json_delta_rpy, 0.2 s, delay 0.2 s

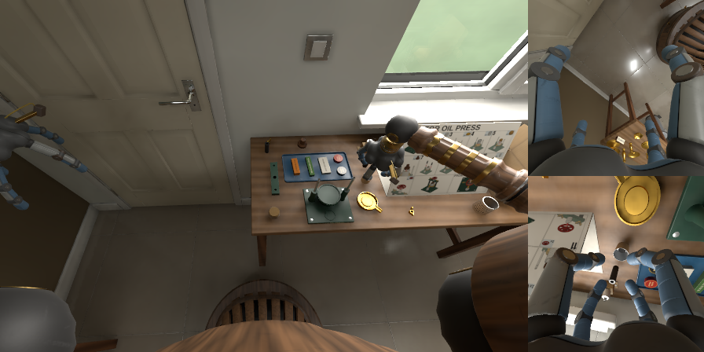R 599 -469 103, 18 -18 -97, 71 70 0, 61, tips 0 -40 179, 40 0 179, 0 40 179, -40 0 179. L 500 609 316, 0 0 -100, 0 -100 0, 195, tips 0 110 179, 110 0 179, 0 -110 179, -110 0 179. Base. Camera 104 -3 854, 54 -3 -84, -5 -100 0

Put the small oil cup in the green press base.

{"right": {"position": {"x": 0.2, "y": 0.4, "z": -21.2}, "grip": 0.32}}
